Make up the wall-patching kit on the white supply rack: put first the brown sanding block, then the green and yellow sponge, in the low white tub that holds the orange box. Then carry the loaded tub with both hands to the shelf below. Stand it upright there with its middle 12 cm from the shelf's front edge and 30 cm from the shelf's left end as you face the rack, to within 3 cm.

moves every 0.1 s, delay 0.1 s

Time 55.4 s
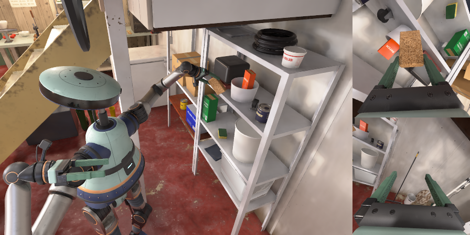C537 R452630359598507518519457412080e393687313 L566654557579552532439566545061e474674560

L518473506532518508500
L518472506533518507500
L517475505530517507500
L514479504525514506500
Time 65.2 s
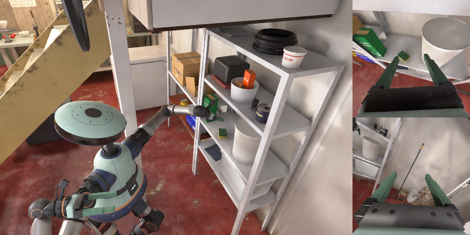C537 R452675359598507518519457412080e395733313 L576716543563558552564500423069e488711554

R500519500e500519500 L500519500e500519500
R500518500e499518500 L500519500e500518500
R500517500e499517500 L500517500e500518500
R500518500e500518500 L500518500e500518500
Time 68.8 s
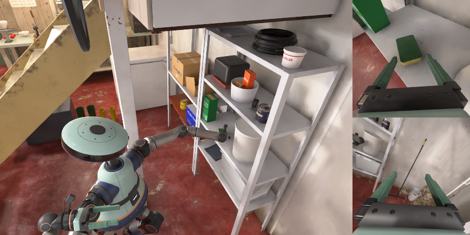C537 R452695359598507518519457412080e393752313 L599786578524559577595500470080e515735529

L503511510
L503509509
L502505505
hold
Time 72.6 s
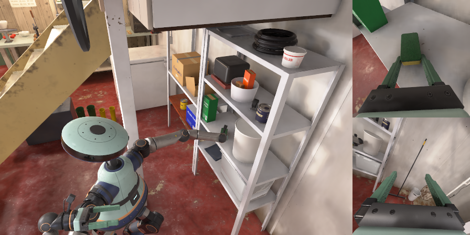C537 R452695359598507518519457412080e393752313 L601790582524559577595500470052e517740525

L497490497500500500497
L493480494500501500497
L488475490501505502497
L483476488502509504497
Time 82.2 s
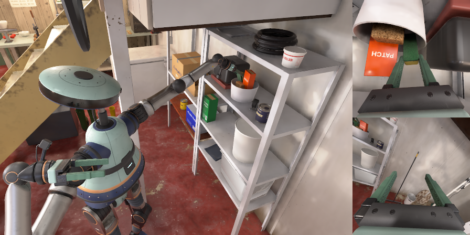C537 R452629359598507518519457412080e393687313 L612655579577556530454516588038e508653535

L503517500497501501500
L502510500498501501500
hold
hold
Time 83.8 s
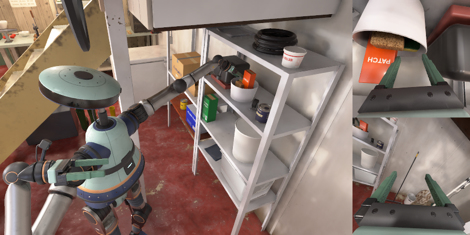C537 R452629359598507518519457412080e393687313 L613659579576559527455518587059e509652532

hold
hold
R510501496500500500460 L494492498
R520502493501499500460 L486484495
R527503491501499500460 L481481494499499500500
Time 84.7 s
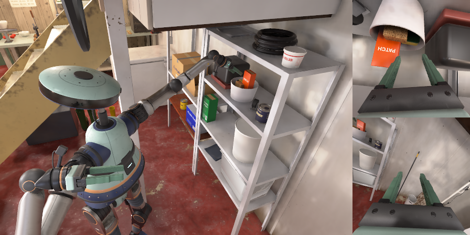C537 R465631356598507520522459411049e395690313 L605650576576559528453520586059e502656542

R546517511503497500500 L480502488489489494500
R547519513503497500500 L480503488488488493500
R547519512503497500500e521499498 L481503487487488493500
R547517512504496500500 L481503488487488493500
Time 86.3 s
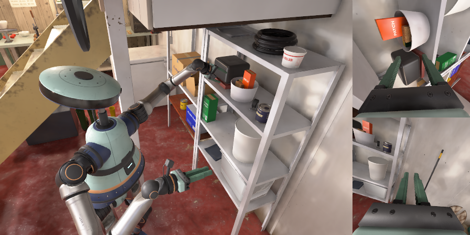C537 R538666391590505543543478413015e440710332 L578652563572553544453585475059e486669555

R521526540504496501500e516514527 L502500506477481487500
R520526541503496501500 L502501506477481486500
R520524540503496501500 L502501506477481486500
R520523541503496500500 L504501505478481487500
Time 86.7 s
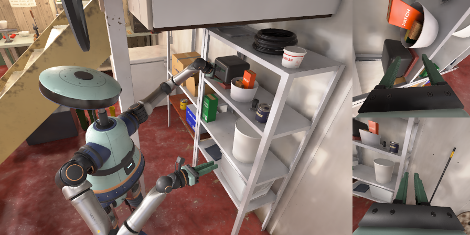C537 R548677408587504549549483414015e448716345 L579652565569555547483575436059e487668554

R520523541503496500500 L507502506478482488500
R521521542504496501500 L509503507479482488500
R521520544504496501500 L512503508480482488500e507494494
R521517544504496501500 L515503509481483489500e509492493
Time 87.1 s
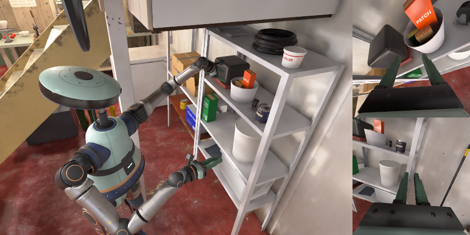C537 R557687427584502555555488417015e454720359 L582653568566558547517550415059e490667552

R521516544504495501500 L517503509481484489500e511492492
R520515544504495501500 L518504509482484489500
R520515544504495501500 L519505509482484489500
R520514543504495501500 L519505509483485490500
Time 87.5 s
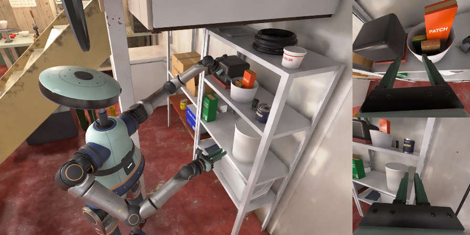C537 R565694444580500560560494420015e462716372 L588654571564561547542523412059e495663549

R519512540503496501500 L518504509484486491500
R516509529502498501500 L514503507487489493500
R512506519502498500500 L510502505491492494500
R507502508 L505501502496496497500
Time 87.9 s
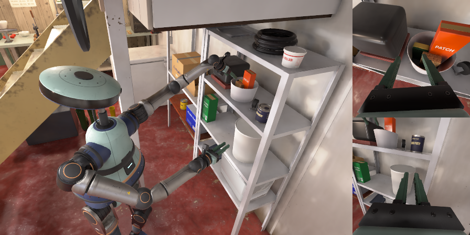C537 R574700465576497565565499424015e472700382 L597656576562564545563492423059e501660544

L501500500499499499500
hold
hold
hold
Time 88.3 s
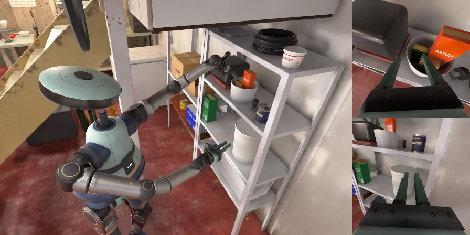C537 R576701467575496566566500425015e474694385 L598657576563564545566487426059e502660543

hold
hold
L499500501
hold
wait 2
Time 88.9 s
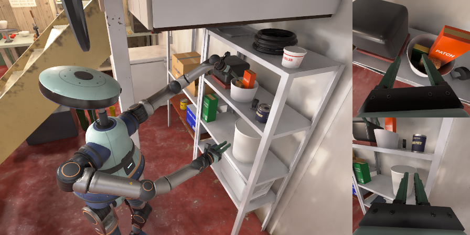C537 R576701467575497566566500425015e474694385 L598657576563564545566487426059e502660543

L502503504499499501469
L503507509499498502500
L504509510499497502500
L504510510499497501500
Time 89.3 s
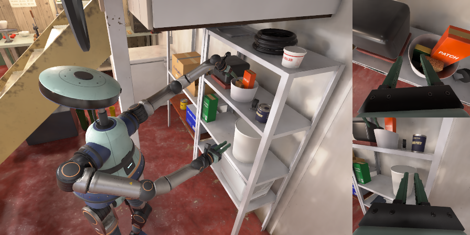C537 R576701467575497566566500425015e474694385 L598659579561565545568488427045e503659542

L505511509499497501500
L505512508499498501500
L505514507499498501500
L505515507
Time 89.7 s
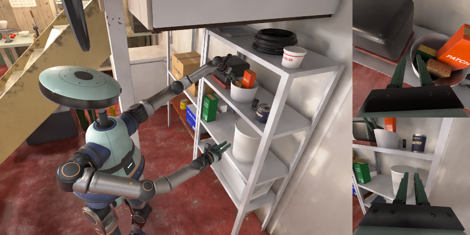C537 R576701467575497566566500425015e474694385 L601664583558567546570488430028e505658539

L506515506499499501500
L506514506499499501500
L506513506500499501500
L505513506500499501500
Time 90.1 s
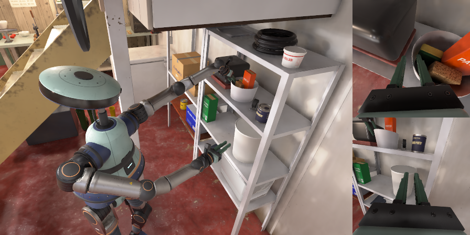C537 R576701467575497566566500425015e474694385 L603670585556569547572488432028e507658537

L503508503
hold
hold
L500500500500499500472
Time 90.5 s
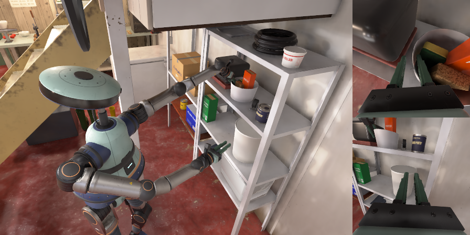C537 R576701467575497566566500425015e474694385 L604673587555569547573488432028e509658535

hold
L500500501500500500500
hold
hold
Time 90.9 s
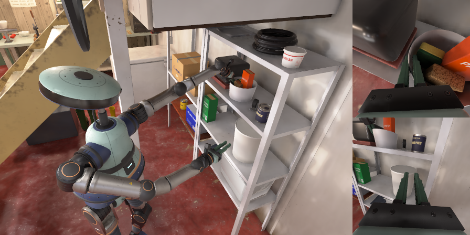C537 R576701467575497566566500425015e474694385 L604673586555569547573488433007e509658534

hold
hold
hold
L493501491500501500500
R501499501 L486501481500503500500
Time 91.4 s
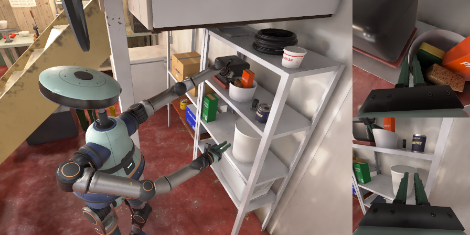C537 R576701467575497566566500425015e474694385 L604673586555569547573488433007e509658534

R501498501 L481501474500505500500
R501498500 L481501470500505500500
R501498500 L481501468500505500500
R501498500 L483501467500505500500
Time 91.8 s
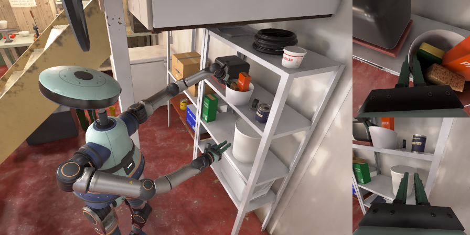C537 R576700467575497566566500425015e474693385 L596673575558569544569488428007e499665546

R500498501 L486501467499504500500
L489501465499504501500
R501499500 L492501463500505501500
R501498500 L494501463500505500500
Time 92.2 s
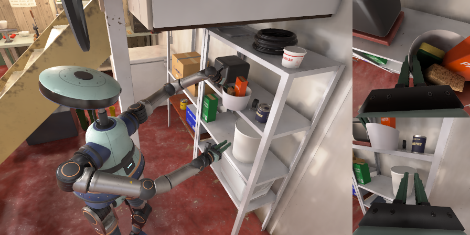C537 R576700467575497566566500425015e474693385 L590673562560569540565488425007e493668551

L496501464500504500500
R501499501 L497500464499504501500
R501498500 L499500463499504501500
R501498500 L501500463500504501500
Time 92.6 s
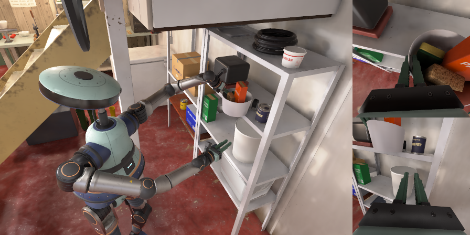C537 R577699467575497566566500425015e475692385 L588673544563569536559488420007e494668550

R501498500 L503500463500504501500e510493491
R501498501 L505500463499504501500e512493490
R501498500 L506499463499504500500
R501498500 L506499464500504500500
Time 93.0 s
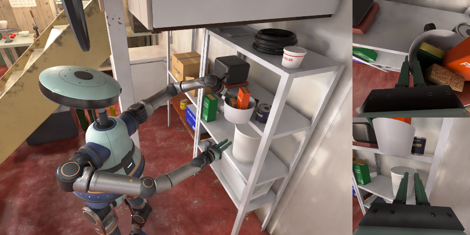C537 R577698468575497566566500425015e475691386 L589673530564569533555488418007e499666547

R501498501 L507499465500503500500
R500498501 L508499467499503501500
R500498501 L507500470499503501500
R501499501 L504499470
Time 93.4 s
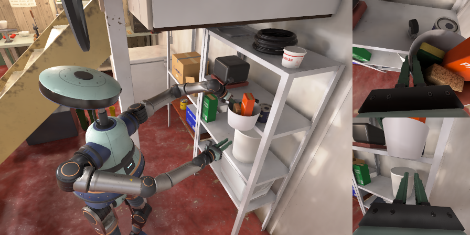C537 R577697468575497566566500425015e475690386 L592673513566569530551488415007e505664540

R501498501 L495499473499502500500
R501498501 L486499476
R501496501 L481498479
R501494501 L480496481
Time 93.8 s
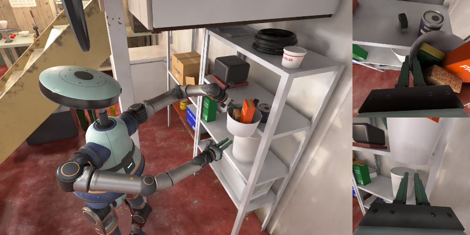C537 R578697468575497566566500425015e475689387 L589673502566569529549489414007e509664536

R501489500 L481496484
R501485500 L484498489
R501484500 L489498494
R500486500 L494499497
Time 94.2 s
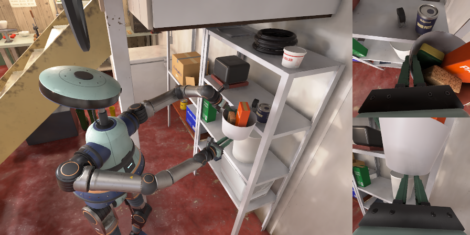C537 R579692469575497566566500425015e476687387 L582672496567569529549488414007e510663535

R499489502501500499500
hold
L500502499501501500500
hold
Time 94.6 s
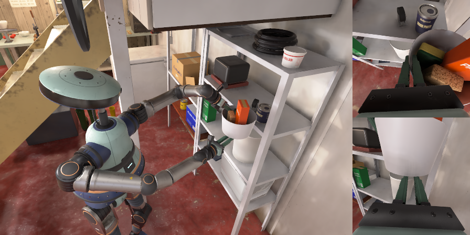C537 R579689468575497566566501425016e476687386 L581672496567569528549487414006e510663535

hold
R498498503 L500503499
R498501503e500506501 L500506499e500503500
R498505503e500510501 L500510499e500507500
R499507503e500511501 L500513499e500512500
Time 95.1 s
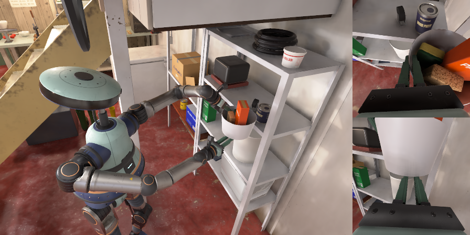C537 R579690468575497566566501425016e476688386 L581672496567569528549487414006e509663535

R499510502e500513501 L500516499e500515500
R498514503e500517501 L500519499e501518500
R498517503e500519501 L500522499e500520500
R498519503e500520501 L500524499e500522500
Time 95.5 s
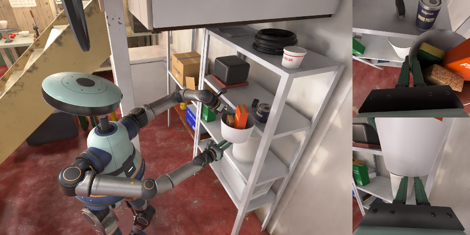C537 R579698468576497565566501424016e476694386 L581680496567569528549487414006e509670535

R498522503e500521502 L500527499e500523501
R498520503e500519502 L500526499e500522501
R498517503e500518501 L500522500e500520500
R498515503e500518501 L500520500e500519500
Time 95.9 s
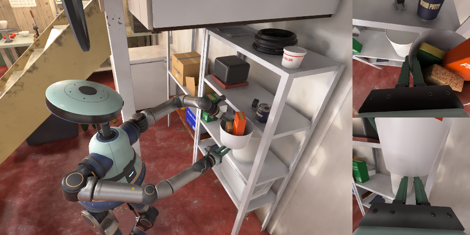C537 R579708468576497565566501424016e476704387 L581690496567569527549487414006e509679536

R499516503e500518501 L500521499e500519500
R499516502e500519501 L500521499e501520499
R498515502e500519500 L500521499e501520499
R498514502e500517500 L500519499e500518499
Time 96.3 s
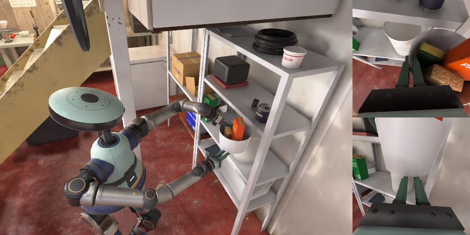C537 R579715468575497566566500424015e476712387 L581698496567569528549487414006e509688536

R498514503e500517501 L500519499e500518499
R499516503e500518501 L500520499e501519499
R499517503e500519501 L500522499e501521499
R498519502e500521501 L500524499e500523500
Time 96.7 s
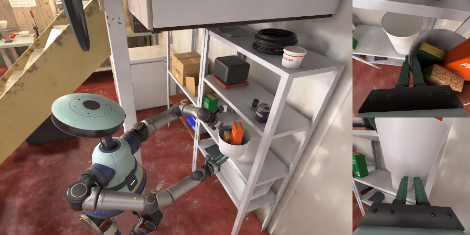C537 R579725468575497566566501425015e476720387 L581707496567569528549487414006e509696536

R498516502e500518501 L500521499e500519500
R499513503e500515501 L500518499e500516500
R499515503e501517501 L500520499e500519499
R498517502e500520500 L500522499e501522499
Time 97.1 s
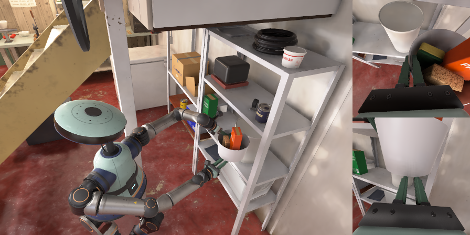C537 R579733468575497566566501424016e476729387 L581715496567569528549487414006e509704536

R498515502e500518500 L501520499e501520499
R498514502e500516501 L500519499e500518499
R499514503e500516501 L500518500e500517500
R499515503e501518501 L500520500e500518499
